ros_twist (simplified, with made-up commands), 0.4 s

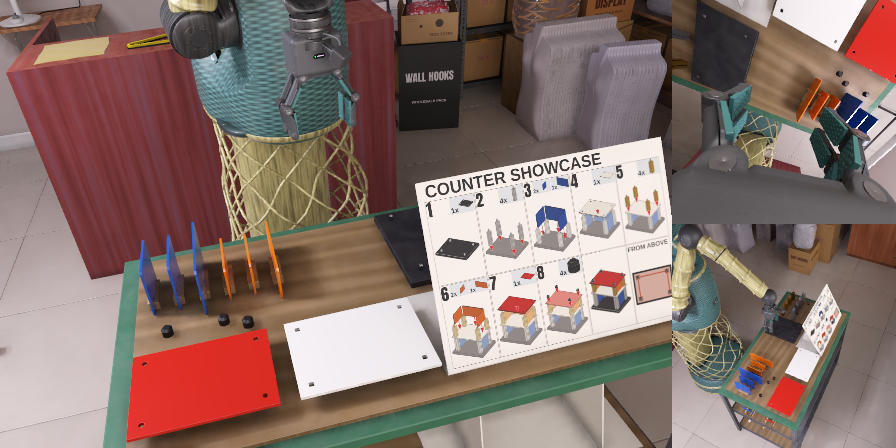R 653 -136 1109, -1 -1 -100, -4 -100 1, 86. Camera 1474 -425 1491, -78 29 -56, 39 92 -8

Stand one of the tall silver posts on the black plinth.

twist: {linear: {x: 0.025, y: 0.223, z: -0.077}, angular: {x: 0.00, y: 0.01, z: -0.08}}
gripper: {position: 0.072}
